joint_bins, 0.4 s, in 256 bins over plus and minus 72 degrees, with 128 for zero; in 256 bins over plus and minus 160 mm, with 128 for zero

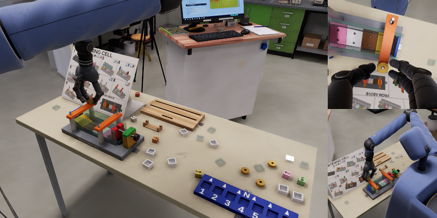R joints 104 31 -114 120 -66 1 82, 629 -78 137, 0 7 -100, -8 99 7, 33, tips 0 -29 177, 15 27 178, -15 27 178. Torso joints 785. Base. Camera -103 -864 727, 75 40 -53, 48 -88 2

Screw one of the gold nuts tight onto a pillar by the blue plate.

129 126 126 125 129 133 64 56 128 128 128 128 128 128 128 128 128 129 128 128 128
